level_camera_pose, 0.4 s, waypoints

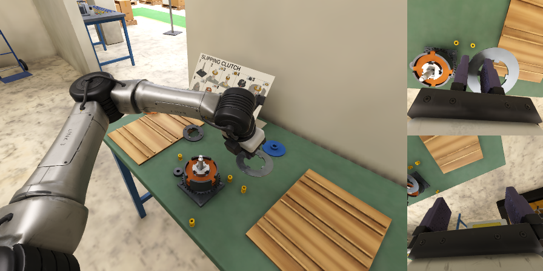R 320 177 109, 0 100 0, 51 0 -86, 94. L 118 384 389, 31 90 29, 68 0 -73, 23. Base. Camera 613, 0 65 76, 100 0 0
R580544277500600500551500414094 L530596347531590529568500427023 B500500500

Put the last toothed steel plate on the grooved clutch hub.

L495603364531590530570500429013
